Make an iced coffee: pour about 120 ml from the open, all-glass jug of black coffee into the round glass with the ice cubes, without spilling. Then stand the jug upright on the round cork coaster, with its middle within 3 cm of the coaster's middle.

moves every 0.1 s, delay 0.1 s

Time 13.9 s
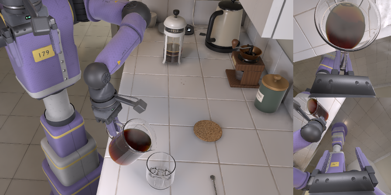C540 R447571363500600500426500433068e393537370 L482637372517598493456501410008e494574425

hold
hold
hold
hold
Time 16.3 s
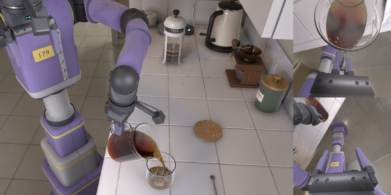C540 R447571363500600500426500433068e393536370 L485633370488599507456501410008e492579423

L500497502500500500500
L500497502500500501500
L500496502500500501500
L500496502501500500500
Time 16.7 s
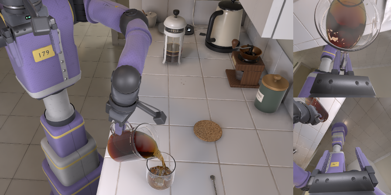C540 R447571363500600500426500433068e393536370 L485633370486599508456501410008e492579423

L500497502501500500500
L500497502500500501500
L499496502500500501500
L500496502500500501500
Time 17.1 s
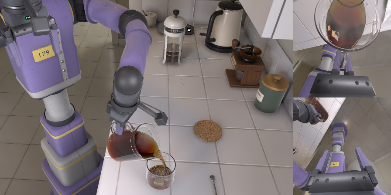C540 R447571363500600500426500433068e393536370 L486633370484598509456501410008e492579422

L500497502500500501500
hold
L500496502500500500500
L500496502500500501500
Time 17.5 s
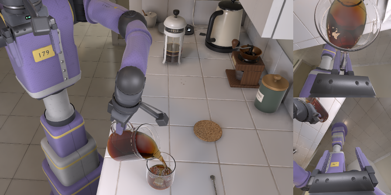C540 R447571363500600500426500433068e393536370 L486632370482598510456501410008e491579422

L500497502500500501500
L500497502500500501500
L500496502
L499496502500500500500
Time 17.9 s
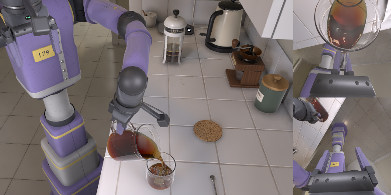C540 R447571363500600500426500433068e393536370 L486632369480597510456501410008e491580421

L500496502501500501500
hold
L499497503
L499496503500500501500
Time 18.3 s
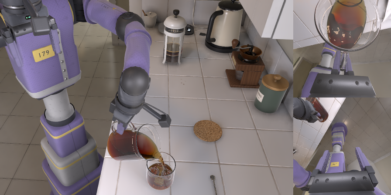C540 R447571363500600500426500433068e393536370 L486631369478597512456501410008e490580420

hold
hold
L499499503499500498500
L498502504497500495500
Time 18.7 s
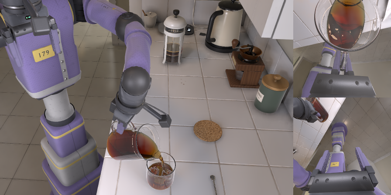C540 R447571363500600500426500433068e393536370 L486631369477597512456501410008e489580420

L496504505495500492500e507493506
L495504505494500489500
L496503505495500490500
L497502504497500493500
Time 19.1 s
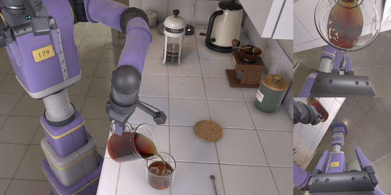C540 R447571363500600500426500433068e393536370 L485634370489599505456500410008e493577423

hold
L499498501499500499500
hold
hold
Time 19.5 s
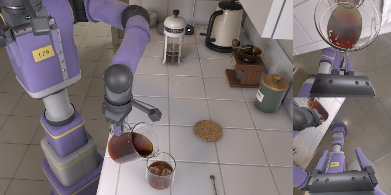C540 R447571363500600500426500433068e393536370 L484635370495600503456500410008e494577424

hold
L499497502499500499500
hold
hold
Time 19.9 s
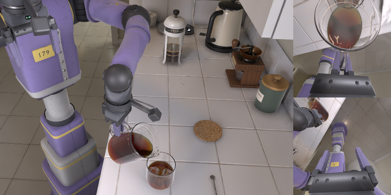C540 R447571363500600500426500433068e393536370 L484635370496600502456500410008e494576425

hold
hold
hold
hold
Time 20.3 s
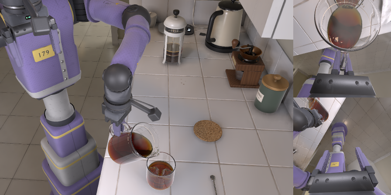C540 R447571363500600500426500433068e393536370 L484635370496600502456500410008e494576425

hold
hold
L499498502499500498500
L498498503498500497500
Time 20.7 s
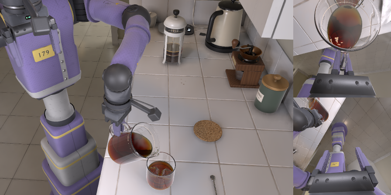C540 R447571363500600500426500433068e393536370 L484635370496600502456500410008e494576425

L498499504497500495500
L497500504497500492500
L495502504496500490500
L493503504494500488500
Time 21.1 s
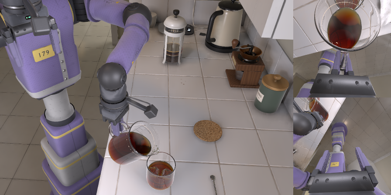C540 R447571363500600500426500433068e393536370 L484636371504600498456500410008e494575425

L493504505493500487500
L493505505493500487500
L493506505493500486500
L493506505493500486500
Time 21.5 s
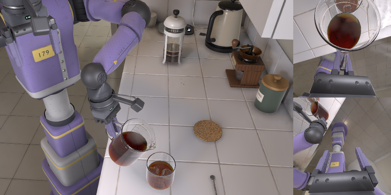C540 R447571363500600500426500433068e393536370 L481638372523597489456500410008e493573425

L494507506493500486500
L496507507493500486500
L498507508494500488500e490503490
L500507510495499489500e493503493
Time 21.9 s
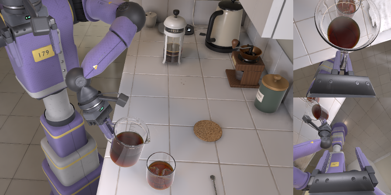C540 R447571363500600500426500433068e393536370 L479642374544587478456500410008e490573421

L503505512495499490500e495504495
L507503514496498492500
L512501516498498495500
L516500519498498496500
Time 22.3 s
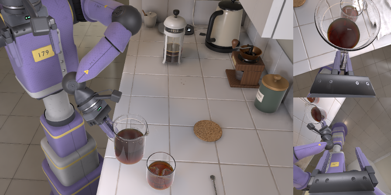C540 R447571363500600500426500433068e393536370 L480646378556579474458500409008e488574419

L523498524499496497500e518504518
L529497528500495498500e528510530
L535497529499496499500e528509537
L539498529499496499500e526508542
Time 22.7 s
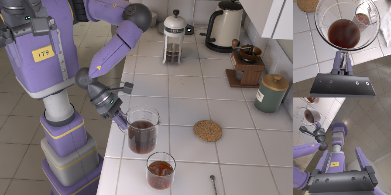C540 R447571363500600500426500433068e393536370 L490646388559577476462500407008e497576428

L542497527500495499500e522510547
L543496525500495498500e517510546
L544496522500495498500e511509542
L545496518500495498500e506504533
